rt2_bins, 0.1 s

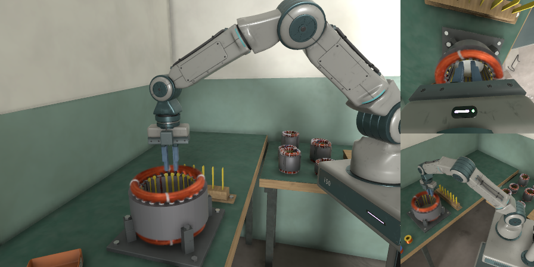R 650 -84 167, 1 0 -100, -98 18 -1, 16. Base. Camera 650 639 459, -12 -96 -27, -99 13 -4

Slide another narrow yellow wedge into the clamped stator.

0 127 125 136 128 128 142 219 128 128 128
